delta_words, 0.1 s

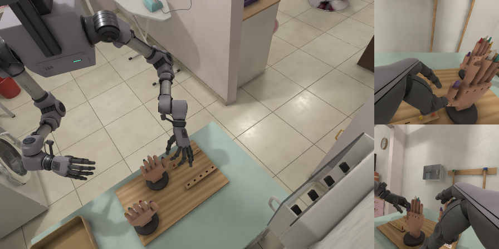R -512 855 459, 76 61 22, 62 -58 -53, 96, tips 15 -12 123, 26 105 124, 5 106 125, -16 106 122, -40 102 103. L -178 949 527, -55 73 -40, -59 0 81, 42, tips 20 -28 124, 22 -65 125, 5 -104 125, -20 -144 97, -44 -122 85. Base. Camera 1082, -9 80 59, 99 11 0

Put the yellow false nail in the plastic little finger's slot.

R right 0 L right 22 down 47 away 16 tipaway 1 open 1t500500500i500500500r500500500l500500500
